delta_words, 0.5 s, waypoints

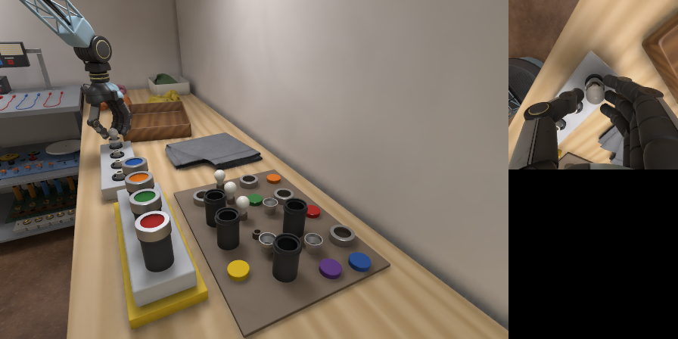R -516 367 992, 0 100 1, 46 -1 89, 35, tips 0 -29 176, 30 25 178, 0 30 179, -30 25 178. Camera 1279, 1 46 89, 100 -2 0

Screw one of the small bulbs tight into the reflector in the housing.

R left 2 near 1 cw 21 close 20t500515497i500489498m500492498r500489498
